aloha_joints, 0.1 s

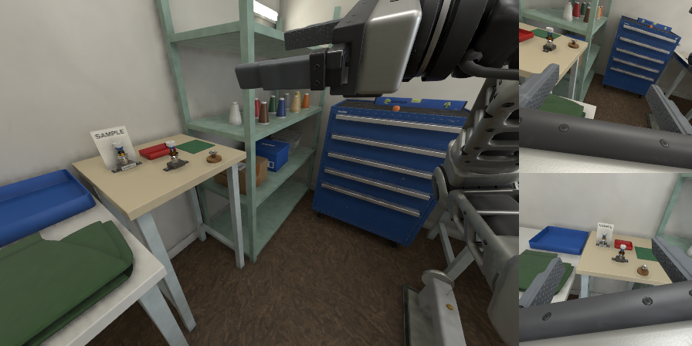R joints 77 54 -12 143 -103 77 25, 344 -137 319, 79 61 -7, 59 -73 35, 110. L joints -16 44 65 143 -58 67 -17, 293 257 182, 64 -76 -7, -76 -65 2, 110. Torso joints 240. Base. Camera 127 -33 299, 81 -32 -49, -36 -93 0
[-0.281, 0.760, 1.126, 2.491, -1.008, 1.173, -0.305, 1.00, 1.337, 0.950, -0.203, 2.491, -1.805, 1.349, 0.441, 1.00, 0.240, 0.000, 0.000, 0.000]

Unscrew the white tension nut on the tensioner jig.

[-0.281, 0.760, 1.127, 2.491, -1.009, 1.173, -0.304, 1.00, 1.336, 0.950, -0.203, 2.491, -1.805, 1.348, 0.441, 1.00, 0.240, 0.005, 0.000, 0.001]
